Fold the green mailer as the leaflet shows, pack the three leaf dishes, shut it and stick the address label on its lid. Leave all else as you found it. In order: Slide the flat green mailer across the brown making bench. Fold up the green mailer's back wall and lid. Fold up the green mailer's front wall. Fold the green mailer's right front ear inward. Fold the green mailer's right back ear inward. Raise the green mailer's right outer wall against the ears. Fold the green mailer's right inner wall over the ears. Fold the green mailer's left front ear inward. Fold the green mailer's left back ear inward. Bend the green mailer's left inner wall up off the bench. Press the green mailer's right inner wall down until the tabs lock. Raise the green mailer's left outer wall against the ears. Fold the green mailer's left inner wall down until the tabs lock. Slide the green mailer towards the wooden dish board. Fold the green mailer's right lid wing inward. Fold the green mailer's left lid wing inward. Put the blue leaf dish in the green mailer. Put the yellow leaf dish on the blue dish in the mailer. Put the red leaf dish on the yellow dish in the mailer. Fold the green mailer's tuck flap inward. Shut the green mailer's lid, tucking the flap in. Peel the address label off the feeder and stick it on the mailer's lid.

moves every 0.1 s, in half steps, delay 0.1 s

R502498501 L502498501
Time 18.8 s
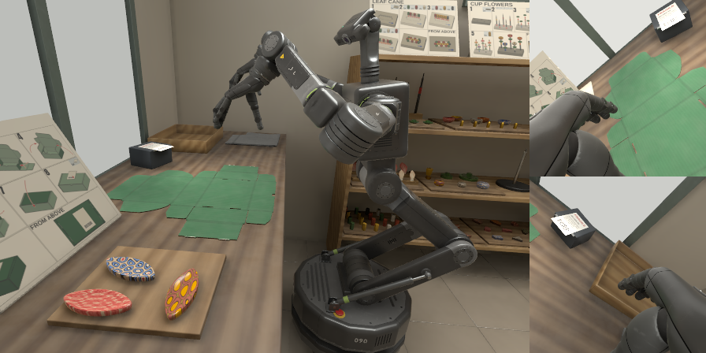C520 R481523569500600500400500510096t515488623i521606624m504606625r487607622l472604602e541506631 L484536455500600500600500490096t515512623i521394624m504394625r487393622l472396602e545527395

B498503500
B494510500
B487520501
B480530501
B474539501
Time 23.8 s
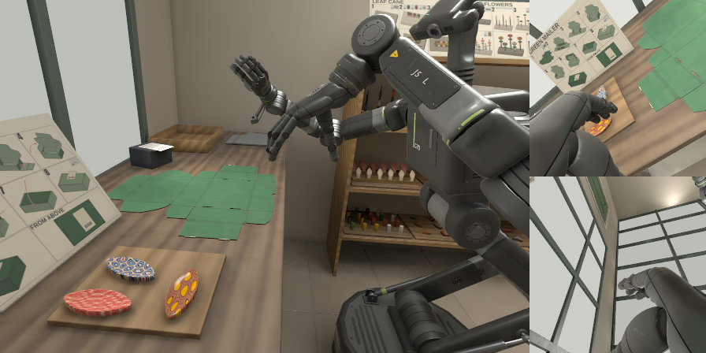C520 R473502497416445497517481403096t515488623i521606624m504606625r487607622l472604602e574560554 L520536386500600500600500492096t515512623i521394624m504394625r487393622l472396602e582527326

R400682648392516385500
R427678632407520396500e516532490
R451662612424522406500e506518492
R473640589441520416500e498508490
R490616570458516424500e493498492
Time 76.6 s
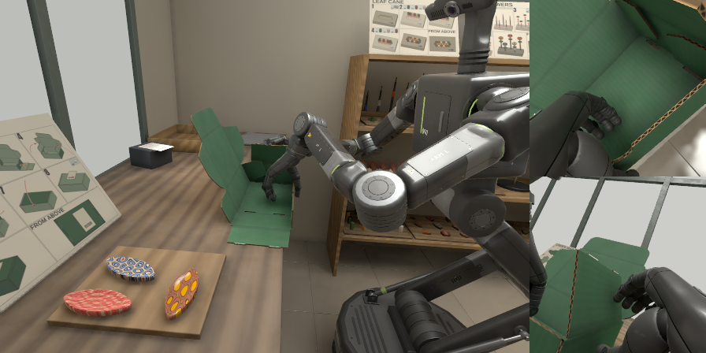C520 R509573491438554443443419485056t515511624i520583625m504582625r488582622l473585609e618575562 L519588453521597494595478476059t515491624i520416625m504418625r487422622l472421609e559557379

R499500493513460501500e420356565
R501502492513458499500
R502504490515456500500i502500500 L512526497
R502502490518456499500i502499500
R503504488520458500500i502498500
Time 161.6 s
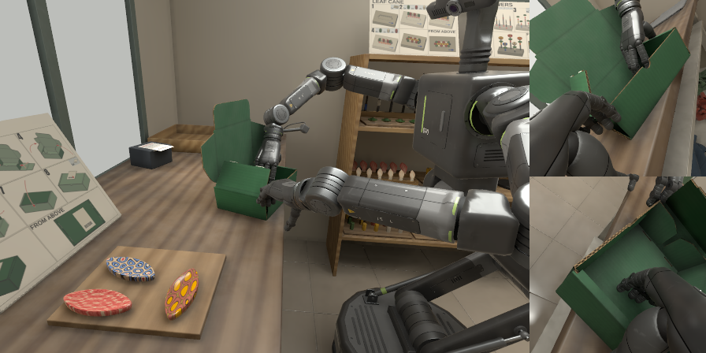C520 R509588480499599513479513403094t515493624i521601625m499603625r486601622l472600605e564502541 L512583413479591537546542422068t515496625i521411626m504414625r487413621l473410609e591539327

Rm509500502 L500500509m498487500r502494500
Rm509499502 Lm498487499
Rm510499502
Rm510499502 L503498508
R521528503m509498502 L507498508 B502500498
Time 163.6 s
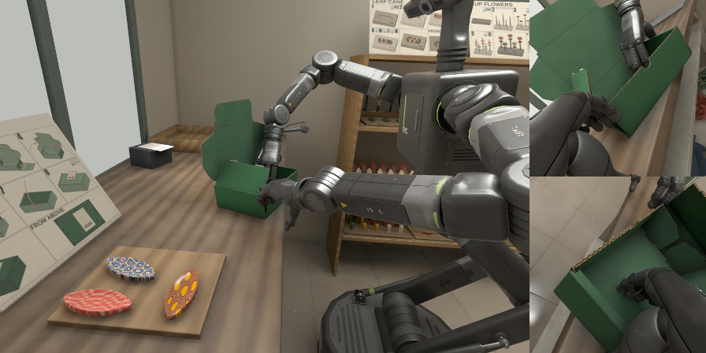C520 R509588479499599513480513403093t515492624i521601625m505601625r487602622l472600605e556496545 L512583413479591536546542422071t515496625i521411626m504410626r488410622l473410609e579528319

Rt501500500m501501503
Lr501500499
Lm498494499
Rm502502502
Lm499495499
Rm502503502
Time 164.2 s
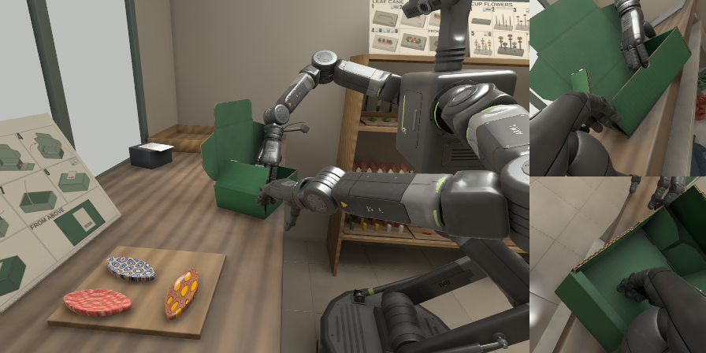C520 R510588479500599513481513403094t515492624i521601625m504600625r487602622l472600605e556496545 L512583413480591536546542422071t515496625i521411626m503409625r488411621l473410609e579528319

Rt499500500 Lm499496500
Lm500496500r501499500
Lm500497500
Rm502504502
Rt500501500 Lr501498501
R499500502500500500500 L497500501500504500500m500499500r500499500
R499504502 L495502496498514499500t500494500i500503500m501501500
R499508502t500500501 L491504491498526499500t501485500i500507500m500504500
L491504491500534500500t501481499i500510500m500506500r500501500l500499500
L489504491502540501500t500505500i500497500m500501500
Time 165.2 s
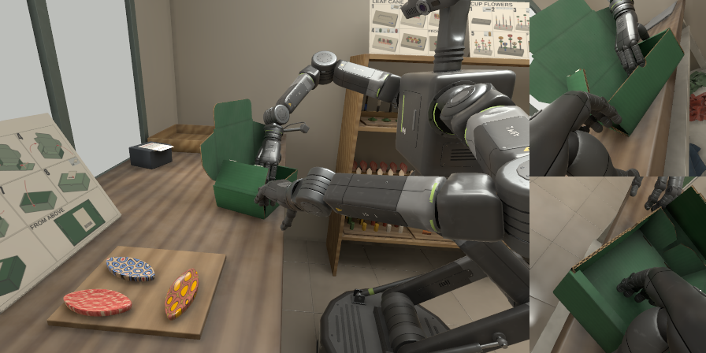C520 R509588479499599511480511403094t515492624i521601625m506602627r487602622l472600605e556496546 L511583412484591538538541417058t515486625i521416626m504411625r487411621l473410609e578529320

Rt500501500m499502499 L486502492500544500500t499511500i500494500m500499500l500501500
R502510501 L484502493500546500500i500494500m500499500l500501500
Rm498501499 L481500494500546500500i500499500m500501500r501501500
L480502495501544498500
Rt501501501 L479502497501544498500t500498500
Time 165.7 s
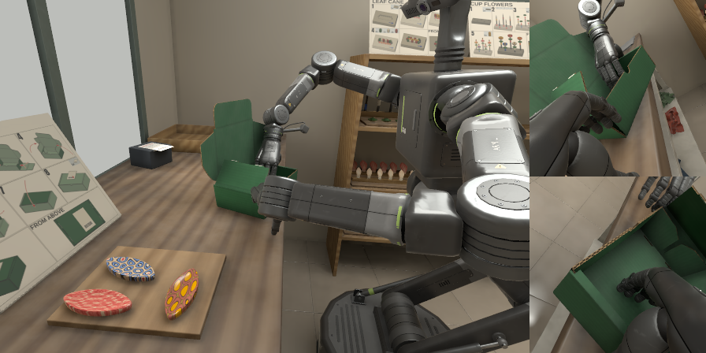C520 R509588479499599512480512403094t515492624i521601625m505602625r487602622l472600605e556496546 L507584410497590543507543410066t515494625i521412626m504412625r487413621l473410609e571538325

L480502500501544498500t501493500i500503500m500501500
Rm498501500 L478502501500544500500t501486500i500506500m500503500l500501501
L477502503500544500500t501480498i500510500m500506500
Rt500504501 L477500503500544500500t500505500i500499500m499501500r499500500
R502506501m498500500 L476500504498544499500t499512500l500501500
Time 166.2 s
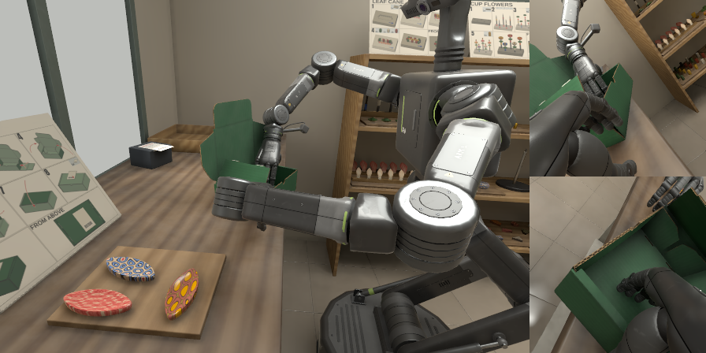C520 R509588479499599512481512403096t515490624i521601625m505603625r487602622l472600605e556496546 L503584409513589543475545414044t516477624i521420626m505416625r488414621l473411609e558545336

L469500510497542501500t499513500i500495500m499499500r499501500l499500500
Rt500503501m498499501 L459500519500536500500l499500500
L450500528500524500500t500501500i500501500r500501500l500501500
Rm500498501 L447500535498508499500t500499500r500501500l500502500
L445498539496492500500t500498500i500499500m499500500l500502500
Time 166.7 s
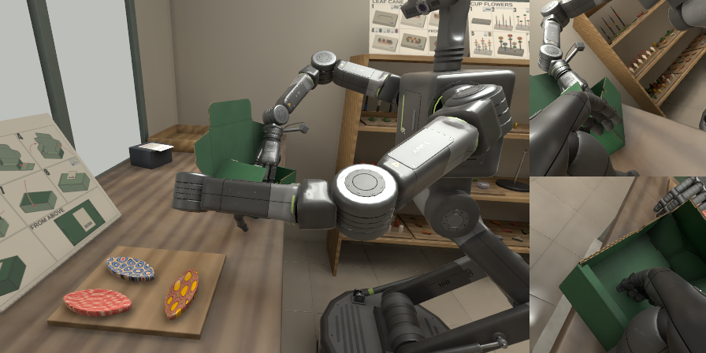C520 R509588479499599512480512403094t515493624i521601625m501603625r487602622l472600605e556496545 L494584412525588539452547426061t515491624i521415626m505417625r487416621l473412609e541546356

Rm502498501 L445498543496480500500t500493500i500502500m499500500
Rm502498501 L456500539496478500500t500499500m499497500l500501500
L474500528496484500500r500496500
Rm503499500 Lm498493501
Lm498492501r500495500
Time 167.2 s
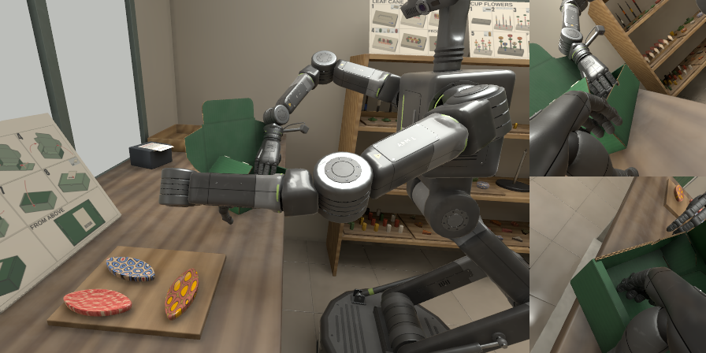C520 R509588480499599512480511403095t516491624i521601625m502600625r487602622l472600605e556496546 L485584418522588542461547421054t515489624i521417626m505422624r488419621l473414609e535545366

Rt498505501m504500500 Lm498491501r500494500
Rt498506501 L505502509m498491501
Rm503501501 L521502503497496501500m498491501
L540502494497494501500m498491501e537512438
L555502490497492501500m499490501
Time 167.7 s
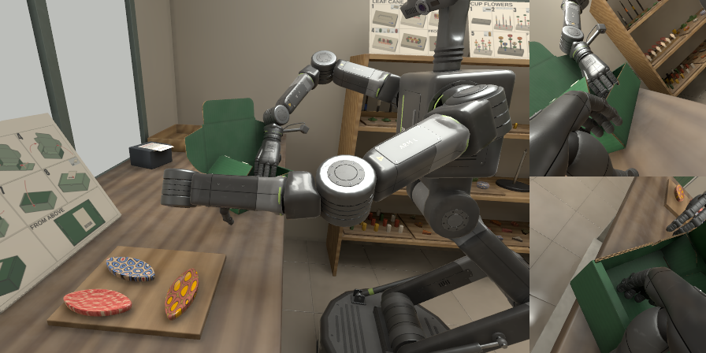C520 R509589480499599512480511403092t516493624i521601625m505599625r487602622l472600605e556496546 L486584418521588542463547420056t515489624i521417626m504420625r486418621l473414609e536545364

Rt498503501m500503501 L560502490496492500500
L561502492497492501500r502495500
Rm497503500 L561502497497492501500
Rm496503500 L564500500497490501500r503495501
Rm497502500 L562500504496490500500m499496500
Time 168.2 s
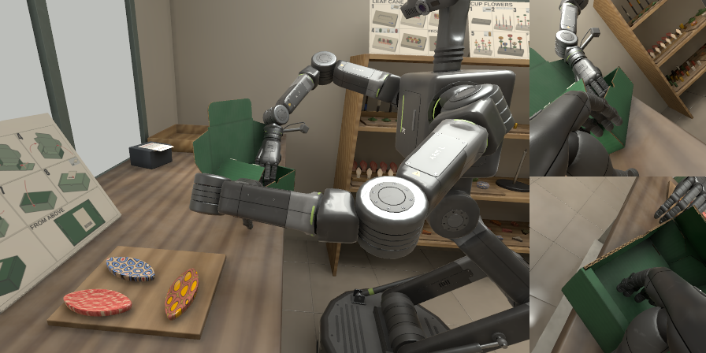C520 R509588480499599511481511402095t513491624i521601625m507602625r487602622l472600605e556497546 L498584414517588544470547417058t515489624i521417626m504415626r486417621l473414609e548548347

Rt501506502m497501501 L563500507496488500500
Rm497500501 L562502508498488499500t500497500i500502499m499500499r502499500l500502500
Rt502507502m496499501 L554502498501492498500t500495500i500502500m500501499r501500499l500503500
L542504486501496498500t501485499i500507500m500504499r500503499l500505500e537484466
Rt503507502m497498500 L523510469503498499500t502472495i500514499m500508499r500502500l500505500
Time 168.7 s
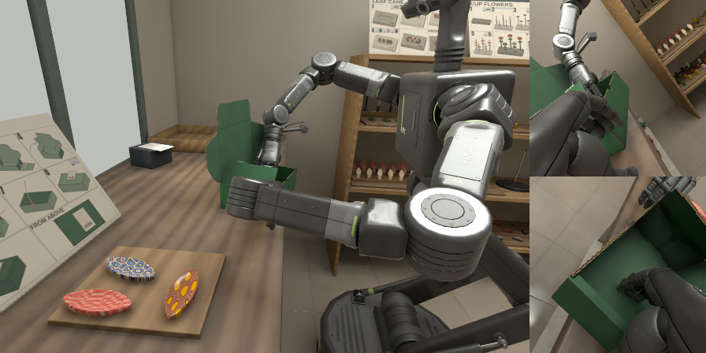C520 R509588480499599511481511402095t513492624i521601625m504604625r487602622l472600605e556497547 L510584413513588546478548415053t515486624i521419625m504417625r488421622l473417609e561547334

Rm498497500 L510514458505498498500t504460486i499523495m500514497
Rm499496500 L501512468t499509501i500498500m500503500
Rt502503501m500496501
Rt501502500m500496501 L501500498
Rt501501500m501495501 Lm500498501
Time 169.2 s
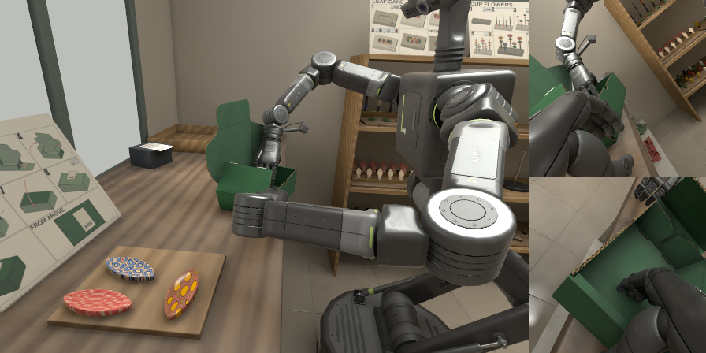C520 R509588479499599512481512403092t516495625i521601625m502603625r487602622l472600605e556497546 L512586406513586549480550416037t515477624i521425625m504425625r488424622l473421609e565546331

hold
Rt500499500
Rt499499500m501496501
Rm502496501 L505496502
Rt499501500 L505496502
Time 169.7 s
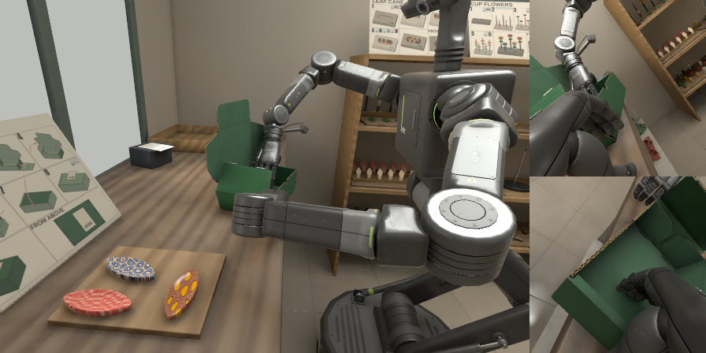C520 R509588479499599512480512403094t516493624i521601625m503602625r487602622l472600605e556496545 L512586406513587548480550416044t515483624i521424625m504423625r488424622l473421609e565546331

Rm502495501
hold
hold
Rt499500500 Ll500499500
R505510504 L500498496502502501500
R505520504 L490500478504508502500
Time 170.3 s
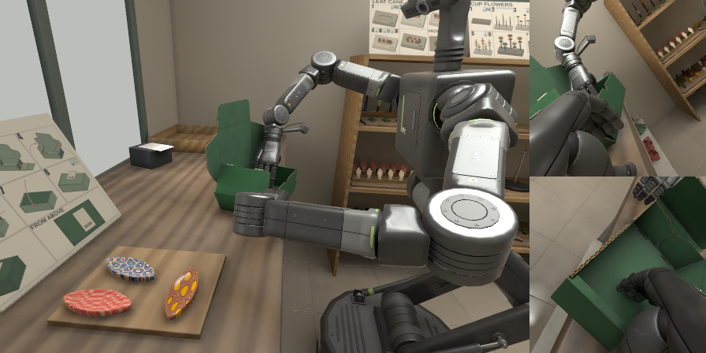C520 R509588479499599512480512403093t515493624i521601625m504601625r487602622l472600605e556496545 L512586406513587548480550416044t515483624i521424625m504423625r488423622l473422609e566545331

R505528504 L477502459504512502500
R506528505m501497502 L464502449504514502500
L453502454504514500500
L437500478503510499500
Rm501498503 L426498504
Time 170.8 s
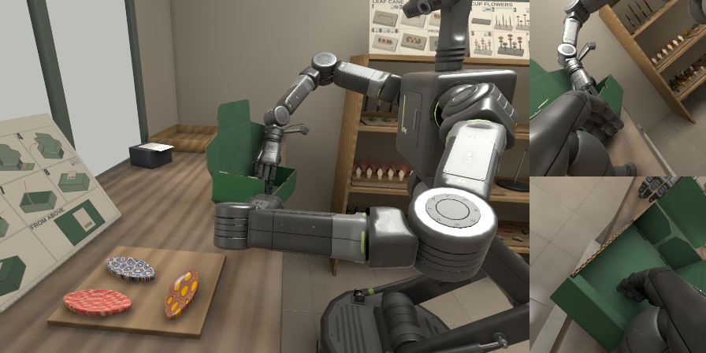C520 R509589479498599510480509403094t515492624i521601625m504600624r487602622l472600605e556497546 L507587398516585550472553420044t515483624i521424625m504423625r488423622l472421609e561547335

Rm501499503 L419496523e427498570
Ri499501500 L417496528e422488579
L416494530
Rm501500502 L427494526
Ri500499500m500501502 L455496517
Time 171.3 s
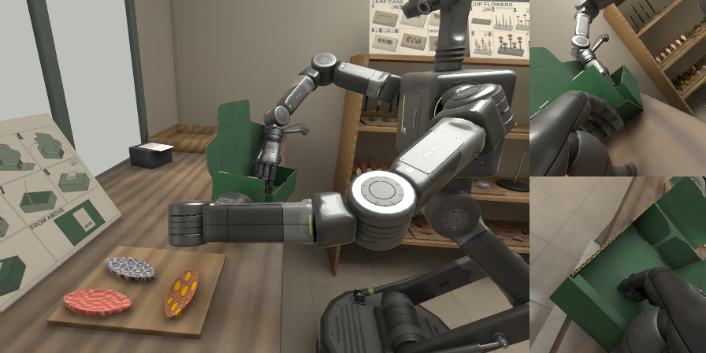C520 R509589479497600509480509402094t515492624i521602625m504599625r487602622l472600605e556498546 L489586401518584550471554421044t515483624i521424625m504423625r488423622l472421609e543547353

Rt500503500 L481498507
Rt500503501m500501503
Rm500502502
Rt500501500
R506526505m500502502
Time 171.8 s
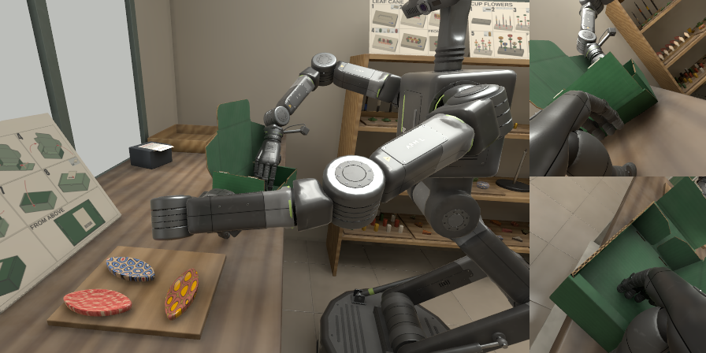C520 R509589479497600509480508402093t515492624i521601625m505600625r487602622l472600605e556498547 L483586403518585550471553420044t515483624i521424625m504423625r488423622l472421609e538545361

Rm500502502
L498500499
Rt500501500m499504502
Rt500502500
hold
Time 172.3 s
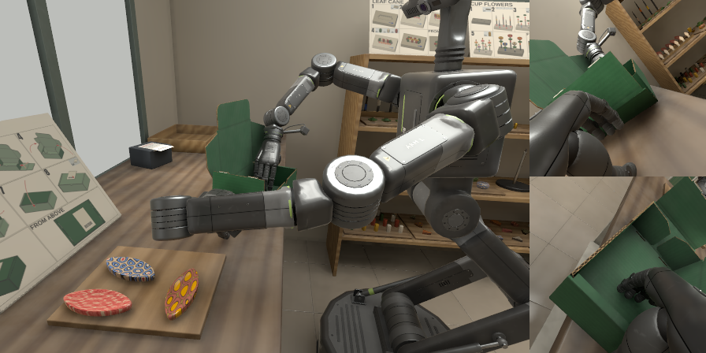C520 R509589479497600509480508402091t515494624i521601625m505599625r487602622l472600605e556498547 L483586403518585550471553420044t515483624i521424625m504423625r488423622l472421609e537545361

Rm499505502
L499498502
Rt500501501m499506502 L506494520
L514490546
Rm499507502 L524482564
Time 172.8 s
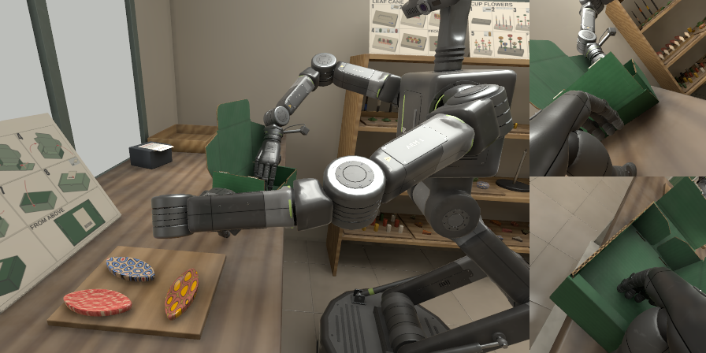C520 R509589479497600509480508402090t515495625i521601625m504600625r487602622l472600605e556498547 L483585405518585550471553420044t515483624i521424625m504423625r488423622l472421609e538545361

L526472569
L525466562505500498500
Rm499507502 L520464553511500496500e510504487
L518462548515500496500m499499500
L515460544518500495500t500501500i500499500m499498500r500499500l500499500
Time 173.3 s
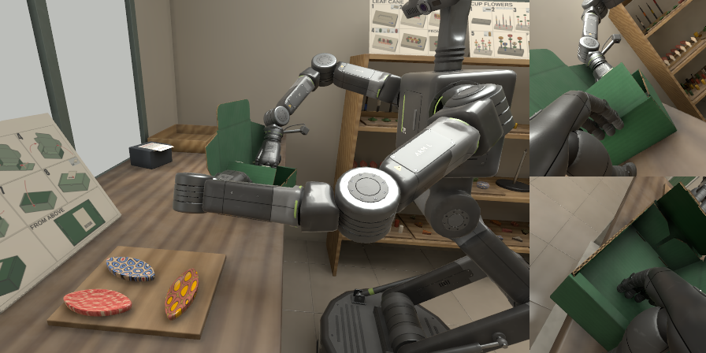C520 R509589479497600509480508402090t515496625i521601625m504600626r487602622l472600605e556498547 L489579419519583553472556422044t515483624i521424625m504424625r488423622l472421609e542548356

Rm498508501 L516464547516500494500
L518476552511500494500i500496500m500499500
L520494553498500499500t500505500i500492500m500495500r500495500l500495500
Rm498508500 L516510551484498506500i500491500
Rm498509500 L510514535481500507500i500492500m501496500r500496500
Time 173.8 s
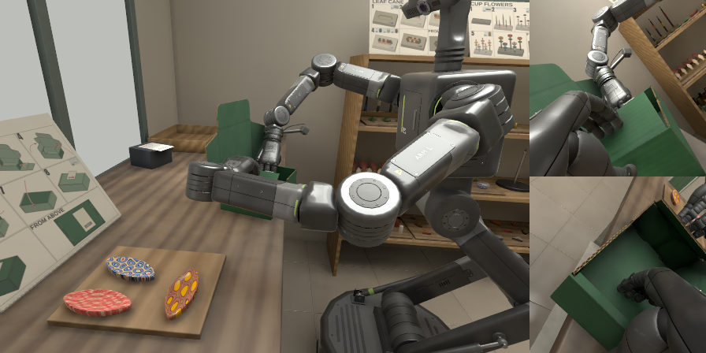C520 R509589479497600509480508402090t516496625i521601625m504600626r487602622l472600605e556498547 L494573431521579558473562426051t514486624i521419625m504420625r488420622l472417610e543550356

L502508519i500498500m501498500
L501504507497500501500t501499500i500502500
Li500503500
hold
L501504503497500501500r500501500l500502500
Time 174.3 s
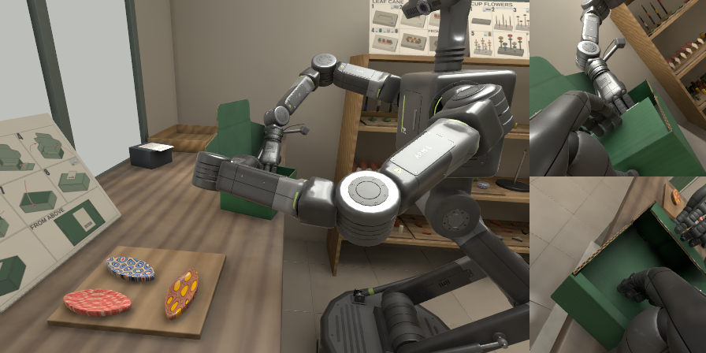C520 R509589479497600509480508402090t515496625i521601625m504601625r487602622l472600605e556498547 L494574434518583552472555422059t515491624i521417625m504417625r487418622l472415609e543550356

L501508507484500506500t501491500i500504500m500502500r500505500l500505500
Rm499510501 L502512510472500509500
L503514512464500512500e486466498
L503516512461500513500t500492500
L504520511461500513500
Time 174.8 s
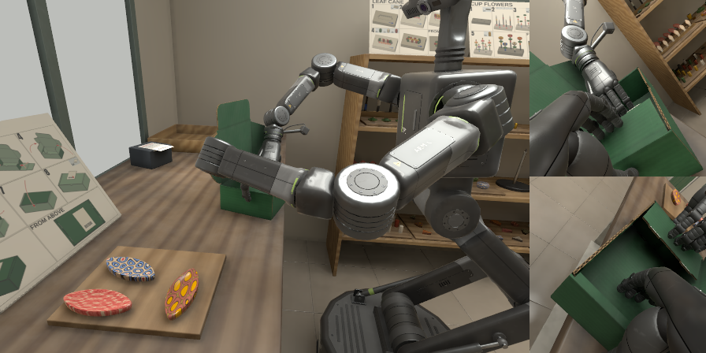C520 R509589479497600509480508402090t515496625i521601625m504601625r487602622l472600605e556498547 L494576434512592536469538413054t515489624i521421625m504419625r488422622l472420609e541546355

L503524508464500512500
L502526505466502511500
L499526502469500510500
Rm498511500 L498524499474500508500
L498522495480500506500t501493500i500503500m500503500r500503500l500503500
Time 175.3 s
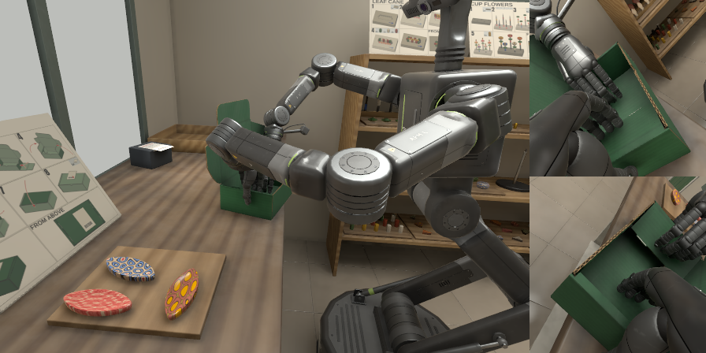C520 R509589479497600509480508402090t515496625i521601625m504601625r487602622l472600605e556498547 L495581434503600509466510406051t515486624i521421625m504419625r488422622l472420609e538540357

L497518492485500504500i500504500m500504500
L496516489t500494500i500504500m500504500r500503500l500503500
L495514487496500500500t500495500i500504500m500504500r500503500l500503500
L494512484t500495499i500504500m500504500r500504500l500503500
L493510481497500501500t500494499r500502500l500503500
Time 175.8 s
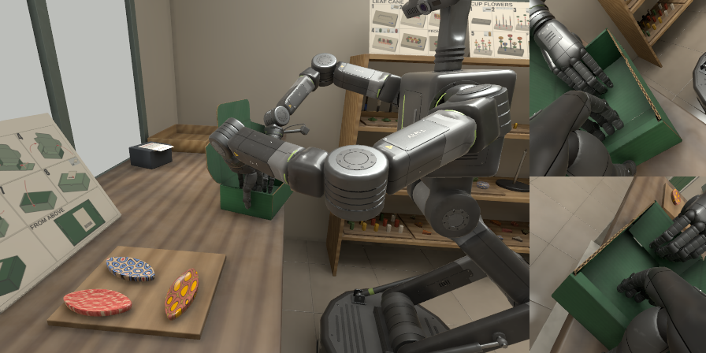C520 R509589479497600509480508402090t516496625i521601625m504602625r487602622l472600605e556498547 L494584433500600501466501406040t515479624i521425625m504423625r487426622l472425609e537539358

L493506481t500495499i500504500m500503500l500503500
Lm500503500r500502499l500503500
Rm498509501 Lt500497500i500504500m500504500l500503500
Li500504499
Lt500498500i500505499m500504499r500501500l501502500
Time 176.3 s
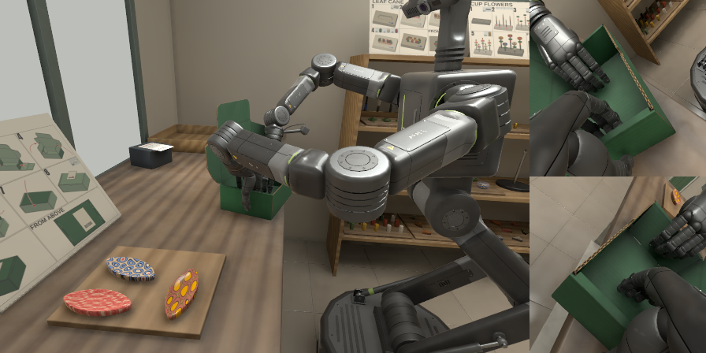C520 R509589479497600509480508402090t516496625i521601625m504602625r487602622l472600605e556498547 L493585430500600500466500406031t515473623i521427626m504427625r487428621l472429609e538540357

R498500499500500500500 L498500499t500498500l501502500
Rm499509501 Ll500502500
Rt500499500 Lt500498500i500504500m500503500
Rt499497499m501499500 Lt500496499r500501500l500501500
R504500500t499496499m501497500 Lt500494499i500504500m500503500l500502500
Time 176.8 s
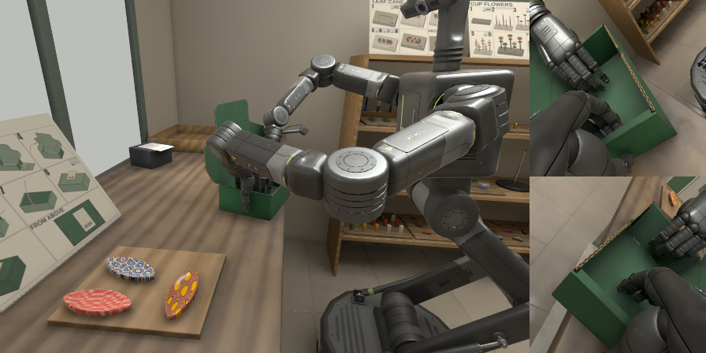C520 R508589479497600507480506402094t515496625i521601625m503610626r487602622l472600605e557499548 L493586430500600500466500406027t515472624i521431625m504430625r487428621l472432609e538540357

Rm501495500 Lt501492498i500505499m500504499
R507506503505500498500m501493500 L503498499t501491498i500506499r500501500l500502500
R511518505511500494500m501493500 L503498499t501491498i500506499m500504500
R515524507514500493500m501492500 L503498497t501490497i500507498m500504499r500501500l500501500
R514526508m502490501 Lt501489497i500508498m500505499r500501500l500501500
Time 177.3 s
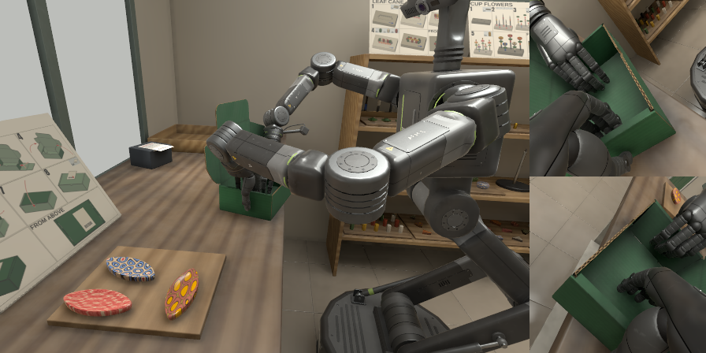C520 R509589478498599510480510403096t515492624i520601625m503608624r487602622l472600605e556497546 L493585430500600500466500406022t515469623i521432625m504432625r487430621l472434609e538539357

R514526508509498495500m502489502 Lt501487496i500509498m500506498r500502500l500502500
Rm503487502 Lt502487496
Ri502500501m503486503 Lt502486496i500510498r500502500
R512524508511498494500m503486503 Lt502484495m500506498r500502500
Rm503486503 Lt502483495i499511497m500507498
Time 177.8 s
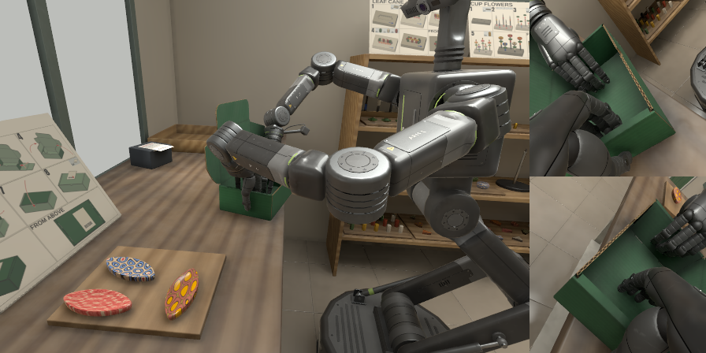C520 R509589479498599510479509403096t515492624i520601625m503606623r487602622l472600605e556497546 L493586430500600500466500406021t515469623i521433625m504432625r487432621l472436609e538540357

Rm502485503 Lt502482494i499512497r500502499
Ri502500500m502485503 Lt503481493m500507498r500503499l500501500
Rm502485503 L501498498506500496500t503480493i500513496m500508498
Rt501500500m502485503 L497492492519498491500t503478492r500502500
R513526510i502501500m501484504 L497490488526498490500t503477492i500514496m501509498
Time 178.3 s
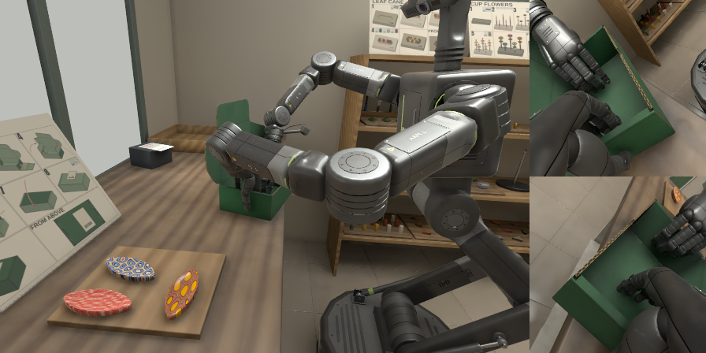C520 R509589478497599510479509403095t515492624i521600626m504604624r487602622l472600605e556497546 L493585430501600503466503406019t515468623i521434625m504433625r487433621l472437610e538540357

Lt503476491i499515496m501510497l501503499
Rt500501500 Li499517495m501511496r501504499
Rm501484503 Lt504476490i499519494m500513495
Lt504474489
Ri499500500 Lt504473488i499518493r500504499
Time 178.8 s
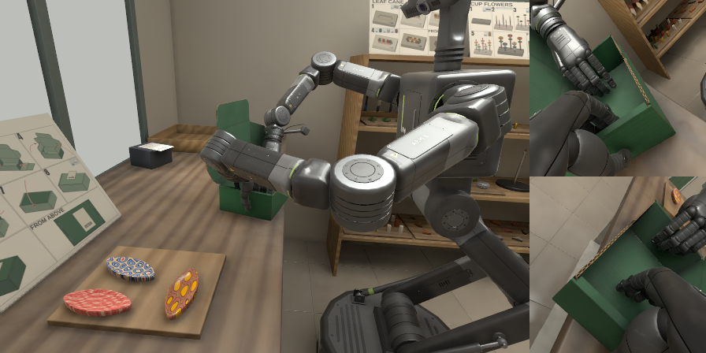C520 R509589478497599510479509403094t515493624i522601626m504603625r487602622l472600605e556497546 L493585429505599513467513407015t515465623i521436625m504435626r488434621l472436609e540542355

Lt504472488i499517494m501511496
Rm501484503
Lt505472487i500517494m500509496r500502500l500503500
L500490504502500501500t504473487i500516494m500508497r500502500l500501500
L501490503507500499500t505472485i500517493m500509496r500502500l500502500
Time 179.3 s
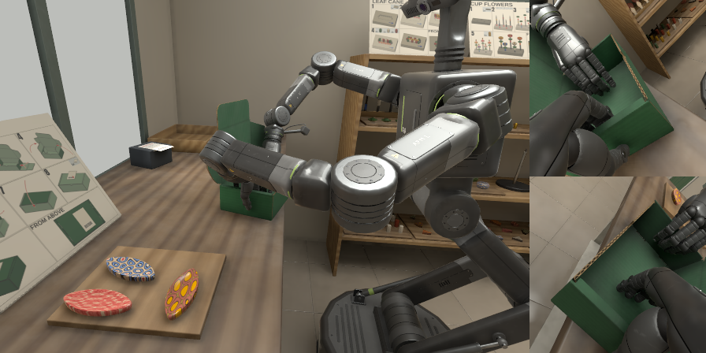C520 R509589478497599510480509402093t515492624i521601626m504601625r487602622l472600605e556497546 L493585428505599512467513406004t516460622i521442624m504440624r488438621l472438609e540542355

L499488502515500496500t505470484i499518492m500510496r500503499l500503499
Rm501486503 L500486500523498493500t505469483
L500484500526498492500t505468482i498519492m500510496r500503499
Rm501487503 L499484502520498494500t505466482
Rt499500500 Lt505466480i500520491m501511495l501504499
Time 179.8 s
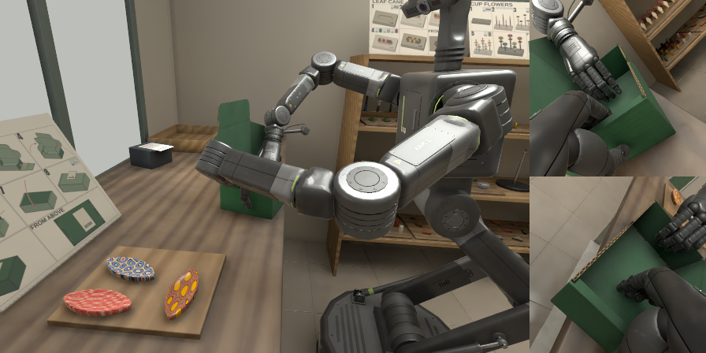C520 R509589478497600509480509402093t515492624i521601626m504600625r487602622l472600605e556497546 L493584428509596526468528409004t515460623i519442625m503441625r488439621l472437609e541545354

L498488504
Lt506464479
hold
Rm501488503
Rt500501500 L502492501503500499500i492520490
Rt500502501
